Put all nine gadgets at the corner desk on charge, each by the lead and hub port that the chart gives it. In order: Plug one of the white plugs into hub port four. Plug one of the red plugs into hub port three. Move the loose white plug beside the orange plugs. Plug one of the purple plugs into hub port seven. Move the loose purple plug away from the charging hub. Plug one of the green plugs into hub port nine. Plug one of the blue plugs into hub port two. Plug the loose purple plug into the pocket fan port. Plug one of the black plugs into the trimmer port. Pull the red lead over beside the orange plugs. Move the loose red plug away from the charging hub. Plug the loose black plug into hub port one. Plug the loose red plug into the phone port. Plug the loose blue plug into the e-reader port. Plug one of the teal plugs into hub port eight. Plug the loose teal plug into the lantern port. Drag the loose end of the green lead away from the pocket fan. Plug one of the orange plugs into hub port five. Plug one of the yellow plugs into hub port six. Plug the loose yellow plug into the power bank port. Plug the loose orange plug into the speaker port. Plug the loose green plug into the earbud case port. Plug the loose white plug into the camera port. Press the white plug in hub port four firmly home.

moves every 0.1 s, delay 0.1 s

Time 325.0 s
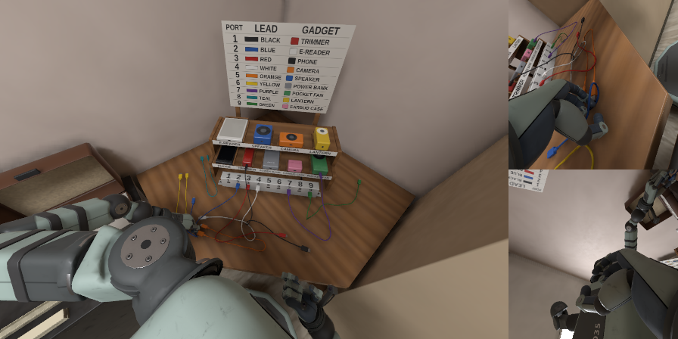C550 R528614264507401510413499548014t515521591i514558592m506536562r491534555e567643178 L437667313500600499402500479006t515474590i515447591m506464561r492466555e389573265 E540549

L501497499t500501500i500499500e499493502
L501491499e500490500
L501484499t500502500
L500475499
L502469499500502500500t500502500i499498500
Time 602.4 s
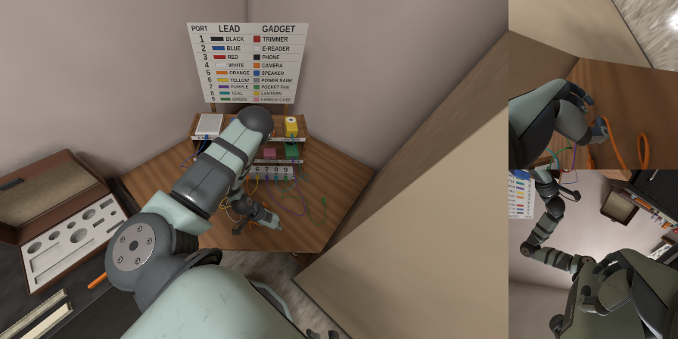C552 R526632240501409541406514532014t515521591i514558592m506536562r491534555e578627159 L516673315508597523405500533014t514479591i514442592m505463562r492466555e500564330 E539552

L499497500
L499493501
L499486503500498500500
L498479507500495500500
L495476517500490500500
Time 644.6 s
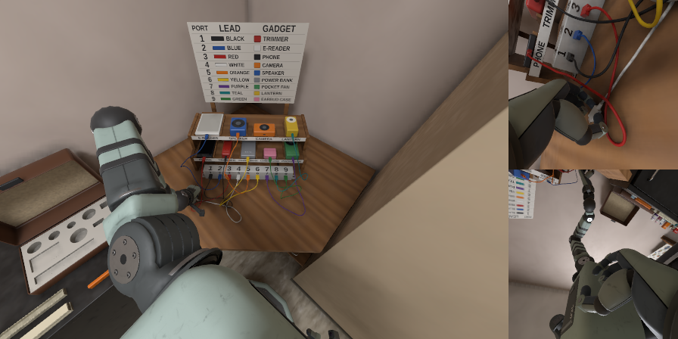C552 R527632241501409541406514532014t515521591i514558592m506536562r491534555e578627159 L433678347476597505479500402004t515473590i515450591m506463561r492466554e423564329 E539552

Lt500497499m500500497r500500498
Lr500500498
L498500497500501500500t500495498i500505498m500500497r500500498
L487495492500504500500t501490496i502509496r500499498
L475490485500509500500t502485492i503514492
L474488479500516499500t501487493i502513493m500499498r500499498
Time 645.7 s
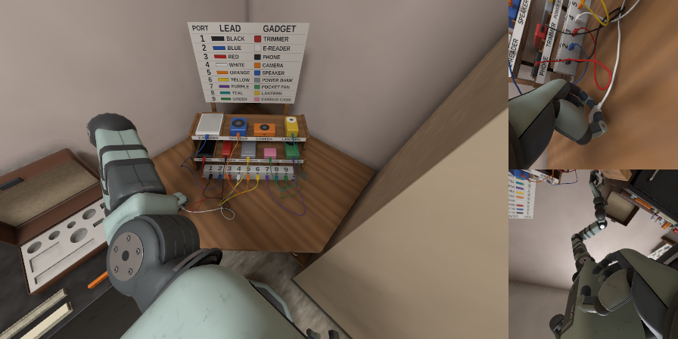C552 R527632241501409541406514532014t515521591i514558592m506536562r491534555e578627159 L423673333481597514441500419003t515472590i516451592m506462554r492464547e419568327 E539552

L524492481501526500500e499496499
L530492485501525500500e507493505
L537491489500525500500
L541489493500524500500
L546486498500523500500
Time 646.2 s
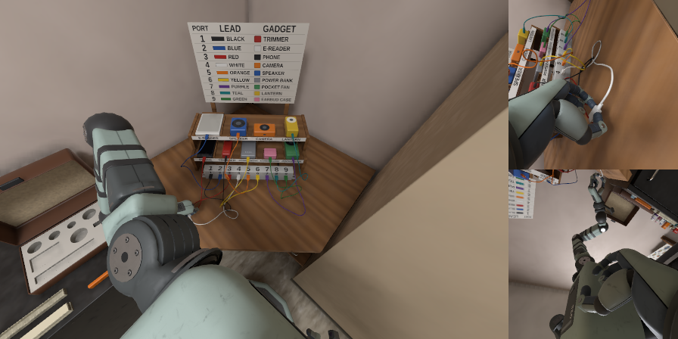C552 R527632241501409541406514532014t515521591i514558592m506536562r491534555e578627159 L436669324489597522411500454003t514472590i516451592m506462553r492464547e420566327 E539552

L552484503500522500500
L553481507500520500500
L552479510500518500500
L549476513499513500500
L547473516499508500500
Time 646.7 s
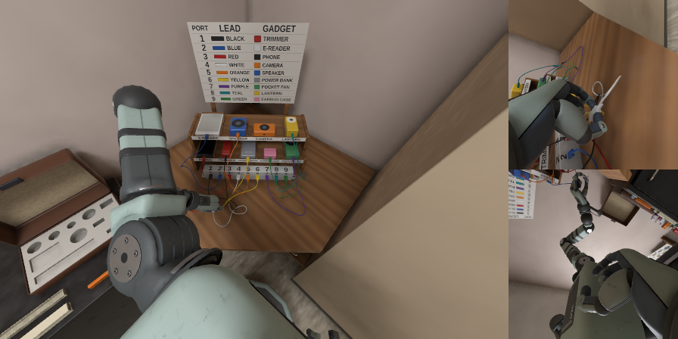C552 R527632240501409541406514532014t515521591i514558592m506536562r491534555e578627159 L462661327498597524400500491003t514472590i516451592m506462553r492464547e440553334 E539552

L544471518500505499500
L542470520500505499500
L538467523
L535465526500501500500
L533463528
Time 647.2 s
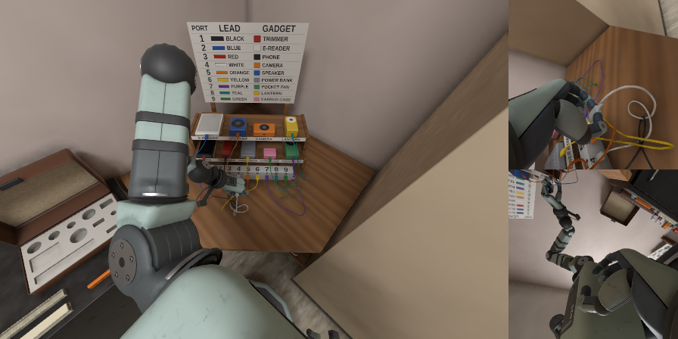C552 R527632240501409541406514532014t515521591i514558592m506536562r491534555e578627159 L486645338501597523400500502003t514472590i516451592m506462553r492464547e465534329 E539552

L530464528
L525469524
L518476518
L510486510
L502495503501500500500
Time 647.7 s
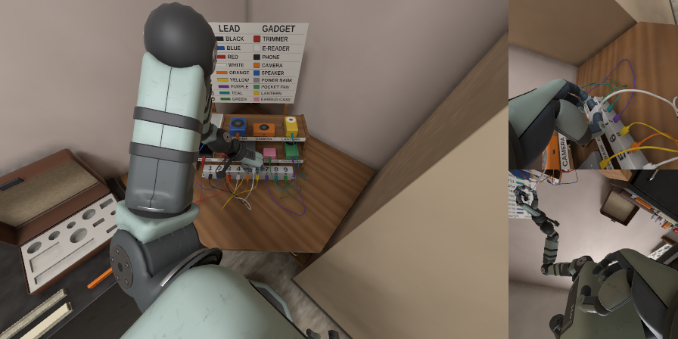C552 R526632240501409541406514532014t515521591i514558592m506536562r491534555e578627159 L501629351501597523400500502003t514472590i516451592m506462553r492464547e476521317 E539552

hold
L499500499
hold
hold
hold
L499500499
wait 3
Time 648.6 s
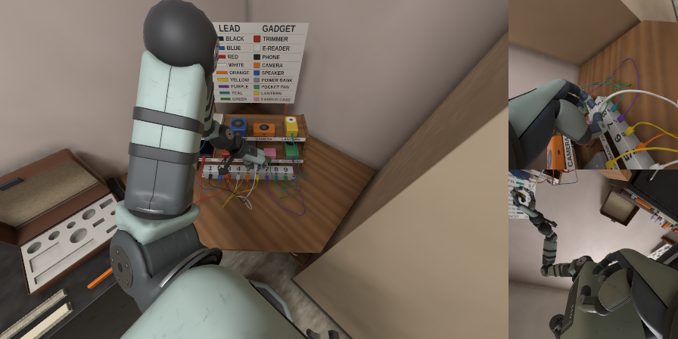C552 R526632240501409541406514532014t515521591i514558592m506536562r491534555e578627159 L502628352501597524400500502003t514472590i516451592m506462553r492464547e477521316 E539552

hold
L504496509499500500500
L509491519498500500500
L513489527498500501500
L515488530498500500500
L515489533498500500500
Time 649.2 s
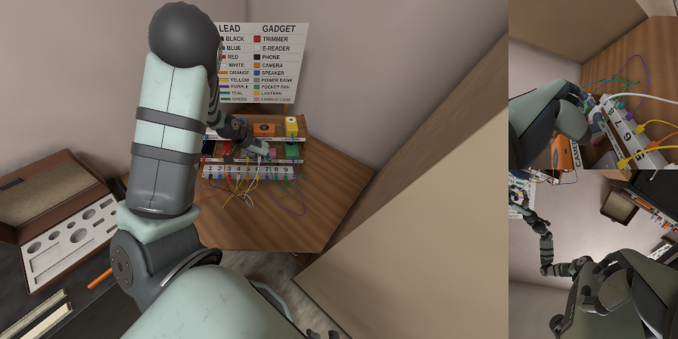C552 R527632240501409541406514532014t515521591i514558592m506536562r491534555e578627159 L506624360500598522400499502003t514472590i516451592m506462553r492464547e478522317 E539552

L514490534t500491496i501509495
L513493534499500500500
L513495533t501490495i502511494
L511496529t502488493i503512492
L508497522500500500500t502486492i503514491
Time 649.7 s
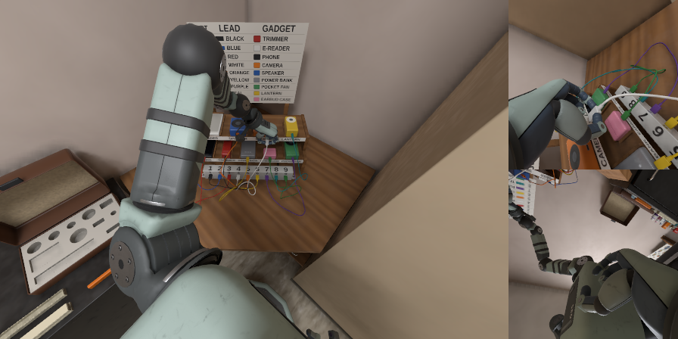C552 R526632240501409541406514532014t515521591i514558592m506536562r491534555e578626159 L514620378500598519400500502003t513472590i515451592m506462553r492464547e477528323 E539552

L504498511t502485491i503515490
Lt501489494i502512493
Lt501493496i501508495
hold
Li496506496
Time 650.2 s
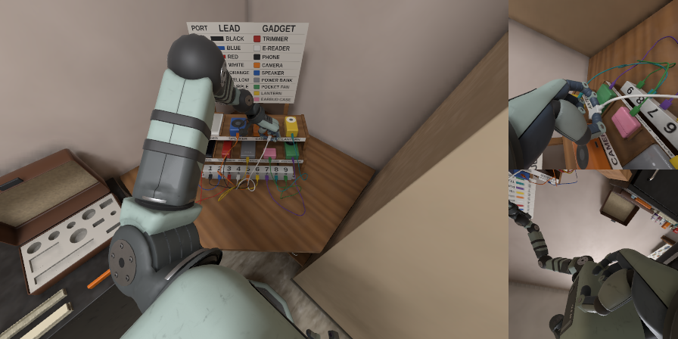C552 R526632240501409541406514532014t515521591i514558592m506536562r491534555e578626159 L515620383500598519400500502003t512472590i518451592m506462553r492464547e477532326 E539552

Li500507496
hold
hold
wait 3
L499500500499500499500
L496507507494498497500
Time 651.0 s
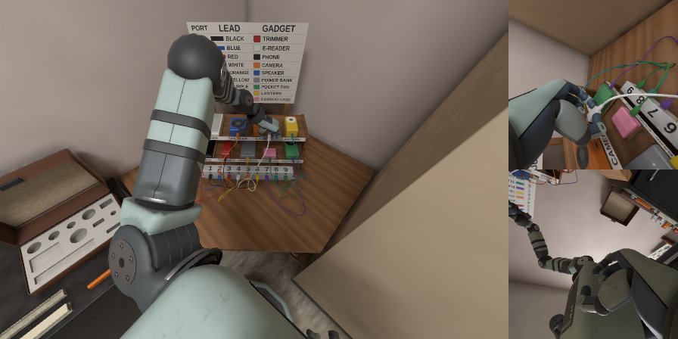C552 R526632240501409541406514532014t515521591i514558592m506536562r491534555e578626159 L515620383500598519400500502003t513472590i515451592m506462553r492464547e477532325 E539552

L492514514490496495500
L489519518488494493500
L489517517488494493500
L492510513
L497502508498499498500
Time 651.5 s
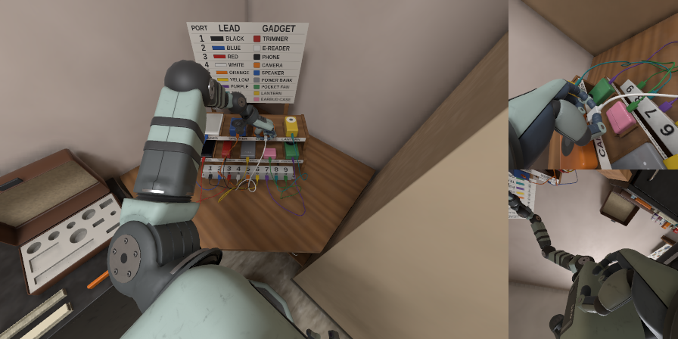C552 R526632240501409542406514532014t515521591i514558592m506536562r491534555e578626159 L512627389508600503401508494003t513472590i515451592m506462553r492464547e467545334 E539552

L501498503
hold
hold
hold
hold
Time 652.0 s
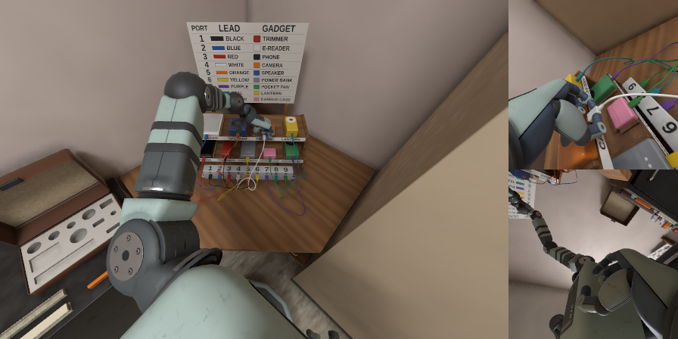C552 R526632240501409541406514532014t515521591i514558592m506536562r491534555e578626159 L511628392510599501401510493003t513472590i515451592m506462553r492464547e465550337 E539552

hold
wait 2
L500500499502500501500
L500501499504499501500
L500501499504499500500
L500500499504499500500
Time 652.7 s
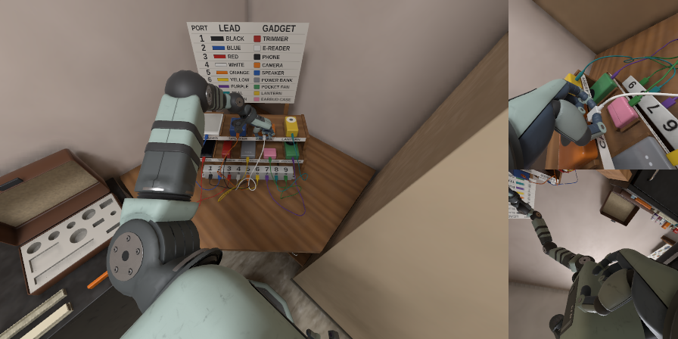C552 R526632240501409541406514532014t515521591i514558592m506536562r491534555e578626159 L511628392509600503401509492003t513472590i515451592m506462553r492464547e466548336 E539552

Lt502492497i502508495
hold
L499500499
hold
hold
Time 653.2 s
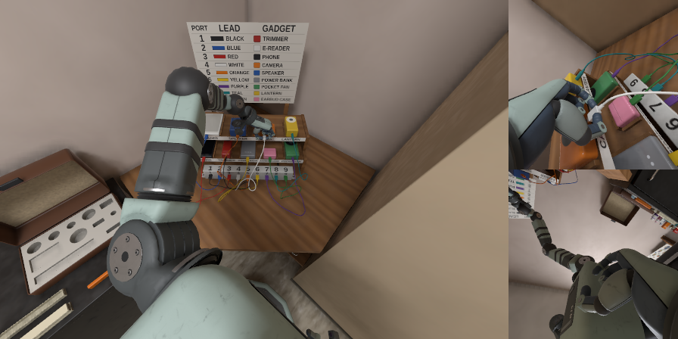C552 R526632240501409541406514532014t515521591i514558592m506536562r491534555e578626159 L511629392509599507401510492003t513472590i516451592m506462553r492464547e467547335 E539552

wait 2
L500498499
L500498500501500501500
hold
L500499500502499501500
L500499500501499501500
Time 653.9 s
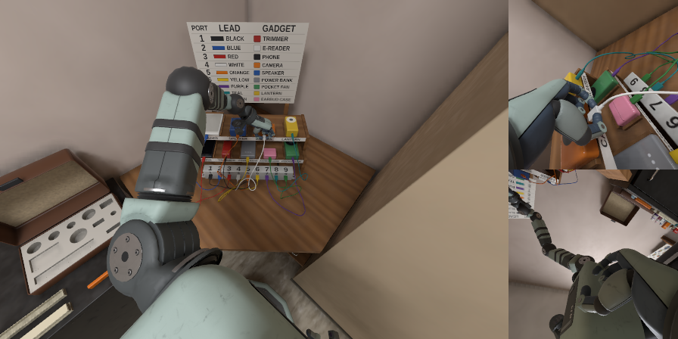C552 R526632240501409541406514532014t515521591i514558592m506536562r491534555e578626159 L511628392508599508401509492003t513472590i516451591m506462553r492464547e467547335 E539552

hold
hold
hold
hold
L500498498
hold
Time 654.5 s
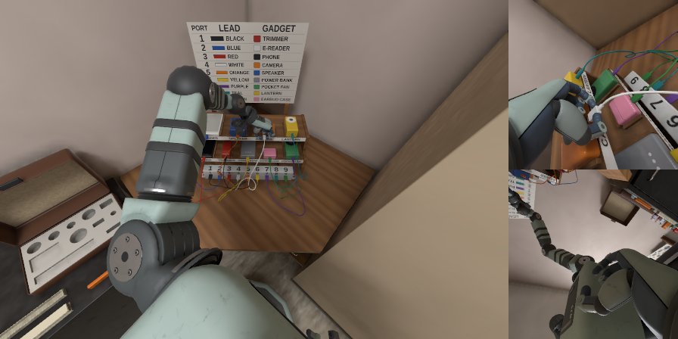C552 R526632240501409541406514532014t515521591i514558592m506536562r491534555e578626159 L511628393507599508401508491003t513472590i516451591m506462553r492464547e468546335 E539552

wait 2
L499499499501500500500
L499500500
L500500500501500500500
L500500501
L500499502501500500500
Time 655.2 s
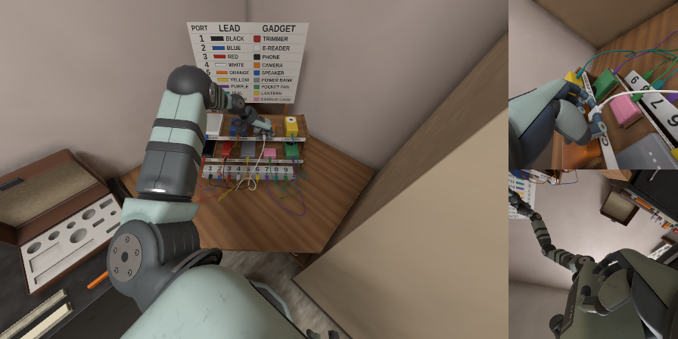C552 R526632240501409541406514532014t515521591i514558592m506536562r491534555e578626159 L511628393507599510401508491003t513472590i516451591m506462553r492464547e468546335 E539552

hold
L499499501
Lt502490496i501510494
Lt502488495i501512493
Lt502486493i502513491
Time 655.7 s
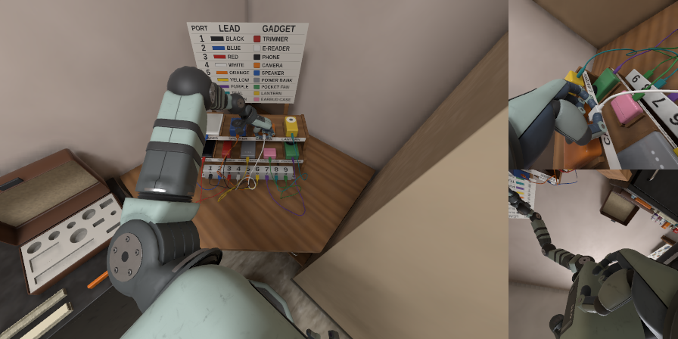C552 R526632240501409541406514532014t515521591i514558592m506536562r491534555e578627159 L511628394507599510401508492003t514472590i516451591m506462553r492464547e468547335 E539552

Lt502484491i502515490
Lt501489495i500510494
Lt502488494i502512493
Lt502486493i502513491
Lt503484492i503515490
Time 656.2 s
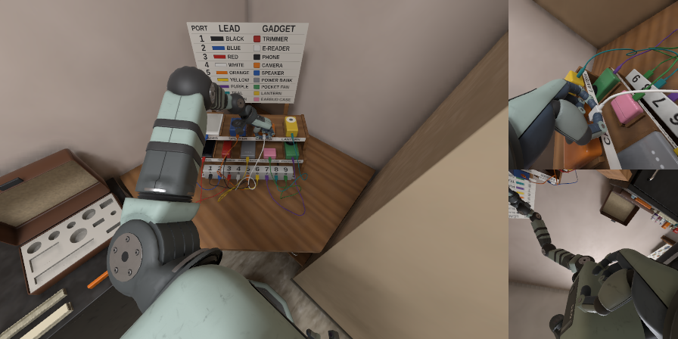C552 R526632240501409541406514532014t515521591i514558592m506536562r491534555e578627159 L511628394507599510401508492003t514472590i516451592m506462553r492464547e468547335 E539552

Lt503482490i504516488
Lt503481489i504517487
hold
hold
hold
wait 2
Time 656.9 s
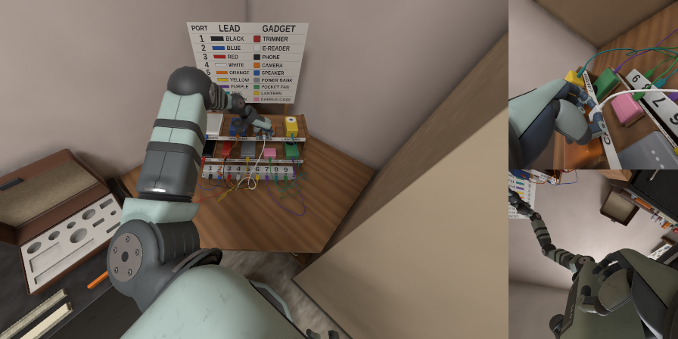C552 R526632240501409541406514532014t515521591i514558592m506536562r491534555e578627159 L511628394507599510401508492003t514472591i515451592m506462553r492464547e468547335 E539552

L500500499502502501500t502480488i504519486
L499500500503503501500t503478486i505520484
L499500500504504501500
L499500500504504501500
hold
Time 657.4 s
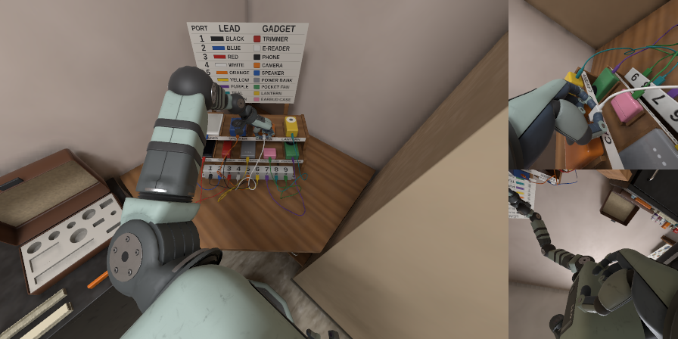C552 R526632240501409541406514532014t515521591i514558592m506536562r491534555e578627159 L511628394507599514400507495003t514472591i515451592m506462553r492464547e469546335 E539552

hold
hold
hold
hold
L499500500
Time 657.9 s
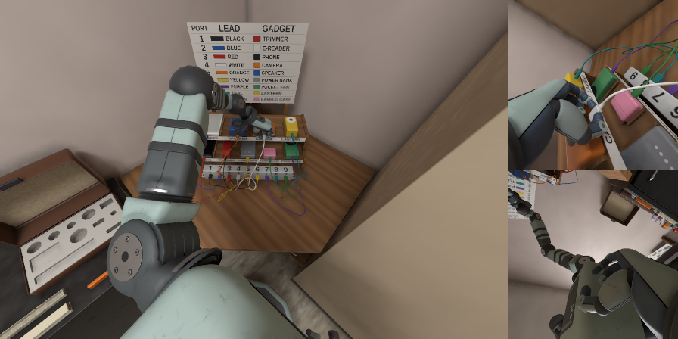C552 R526632240501409541406514532014t515521591i514558592m506536562r491534555e578627159 L511629394506599516400507498003t515472591i515451592m506462553r492464547e469546335 E539552

hold
hold
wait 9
Lt502478485
hold
hold
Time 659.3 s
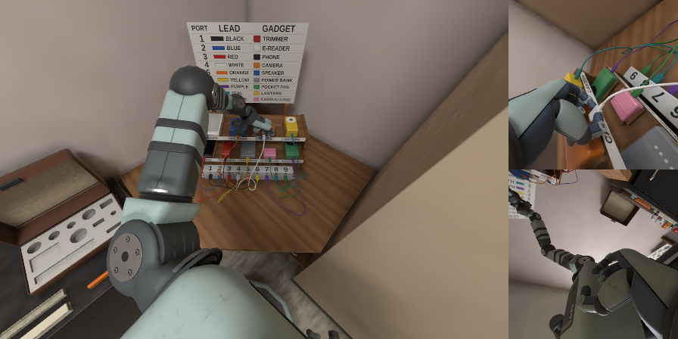C552 R526632240501409541406514532014t515521591i514558592m506536562r491534555e578627159 L511629394506599516400507498003t514472591i515451592m506462553r492464547e469546335 E539552

hold
hold
hold
hold
L500499501t503477484i505521483
L500499502500500501500t503476483i505522482
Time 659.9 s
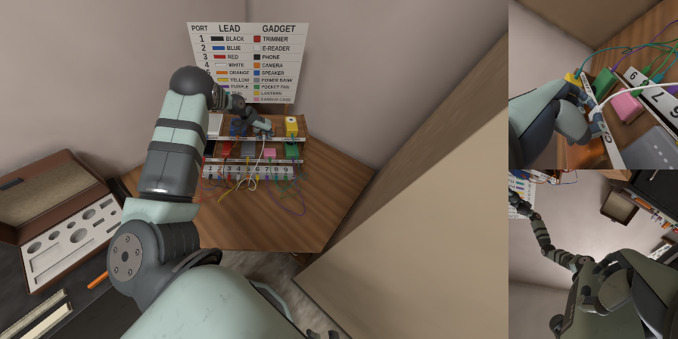C552 R526632240501409541406514532014t515521591i514558592m506536562r491534555e578627159 L511629394506599516400507498003t514472591i515451592m506462553r492464547e469546335 E539552

L500499503
L500500503
L499500504
L499500504501500501500
hold
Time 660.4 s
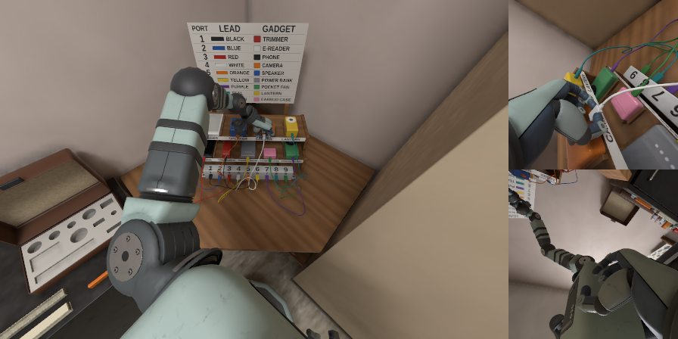C552 R527632241501409541406514532014t515521591i514558592m506536562r491534555e578627160 L511629395505599515400506498003t514472591i516451592m506462553r492464547e469547336 E539552

hold
hold
hold
hold
hold
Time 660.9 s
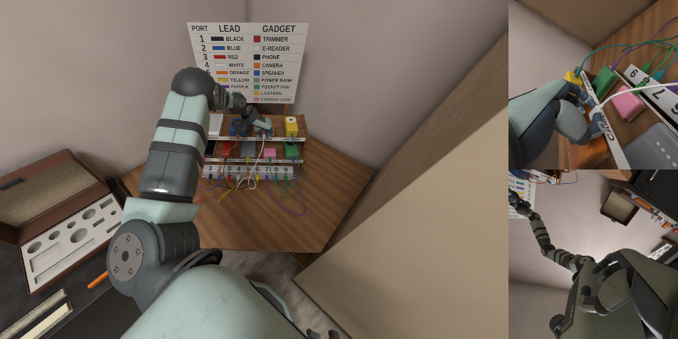C552 R527632241501409541406514532014t515521591i514558592m506536562r491534555e578627159 L511629396504599516400505498003t513472591i516451592m506462553r492464547e470547336 E539552

hold
hold
L500500502500499499500
L500500503500498499500
L500500504501497499500
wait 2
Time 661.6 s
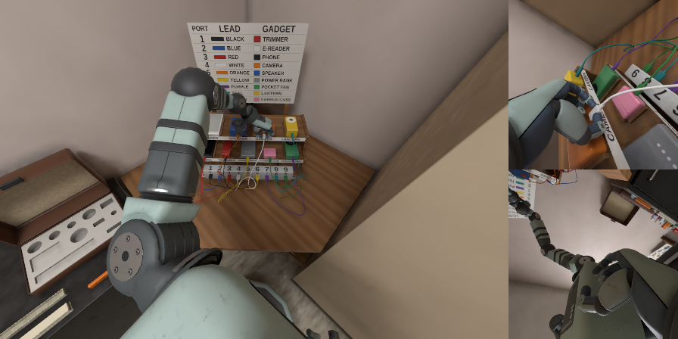C552 R527632241501409541406514532014t515521591i514558592m506536562r491534555e578627160 L511629396505598517400506496003t513472591i516451592m506462553r492464547e470547336 E539552

L499500504500499500500
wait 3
L499500503t502481488i503518487
Lt501493497i501507497
Lt500501500i500500501
Li500499500
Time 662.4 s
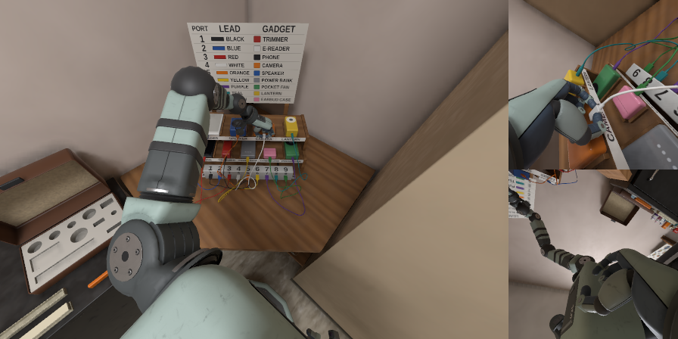C552 R527632241501409541406514532014t515521591i514558592m506536562r491534555e578627160 L511629396505598517400506495003t514472591i516451592m506462553r492464547e470547336 E539552

Lt499501500
Lt499501499i500498499
Lt499503500i499497500
Lt499505500i499495500
Lt500504500i500497500
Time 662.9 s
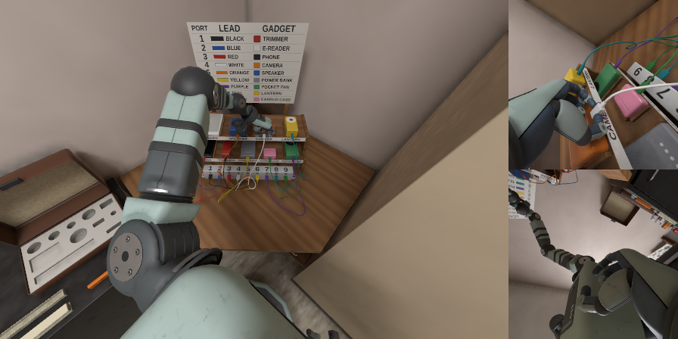C552 R526632240501409541406514532014t515521591i514558592m506536562r491534555e578627159 L511629397505598517400506494006t513474590i516449592m506462553r492464547e470547335 E539552

Lt500501500
L499499499t501501500i500498500m500500502r500501502
L499494497i499498500m500503504r500501504
L499487493500500501500t501500500m500501508r500501504
L499476487500500502500r500501505
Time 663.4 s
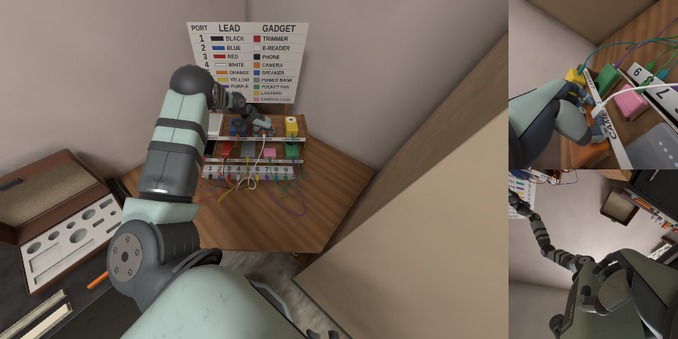C552 R526632240501409542406514532014t515521591i514558592m506536562r491534555e578626159 L511627396505598517400506494012t514478591i515444592m506464555r492465549e469546334 E539552

L499468480500500502500m500499505r500501504
L499464467r500501504
L499465454500500501500r500501503
L499465447m500500501
L499467447
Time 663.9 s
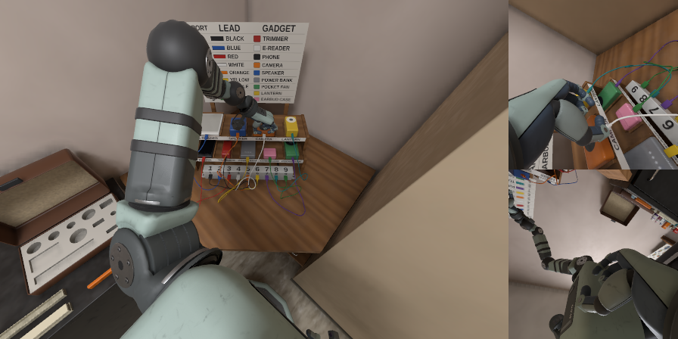C552 R526632240501409541406514532014t515521591i514558592m506536562r491534555e578626159 L510611380502598517400503494012t514478591i515444592m506464562r492466555e472527323 E539552

L499473457
L499481469
L499491484
hold
hold
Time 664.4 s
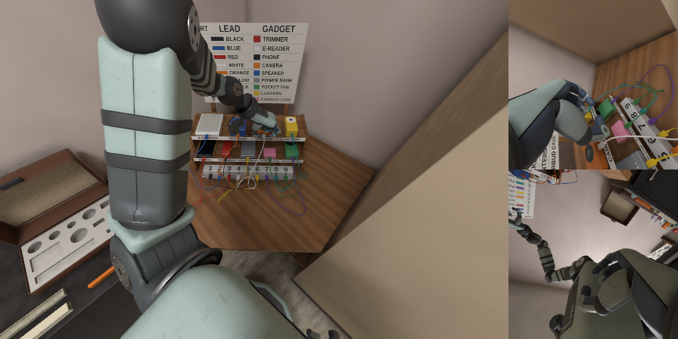C552 R527632241501409541406514532014t515521591i514558592m506536562r491534555e578627160 L510601364502598517400503494012t514478591i515444592m506464562r492466555e474512307 E539552

hold
hold
hold
Lt503498501i499497501m500500501
Lt521488502i499486507m499501512r500501506
Lt536472496i501459504m498476538r499493528
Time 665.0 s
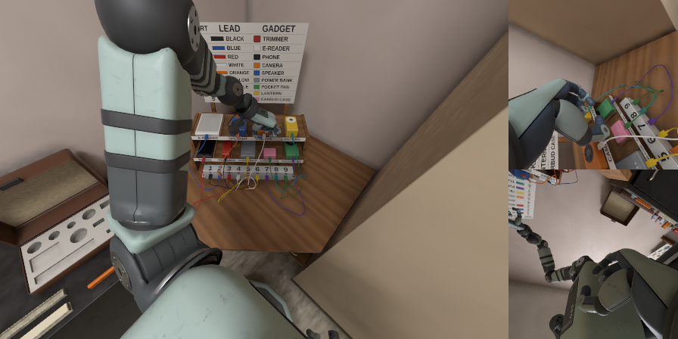C552 R526632240501409541406514532014t515521591i514558592m506536562r491534555e578627159 L510601364502599517400503494011t515477591i515443592m506464562r492466555e474512306 E539552

Lt538458484i503444492m498432538r496459545
Lt521451473i506455487m499413515r494421528
Lt501458472i507476487m500431491r495421503
Li506492493
Lt493489492i502500501m500493494
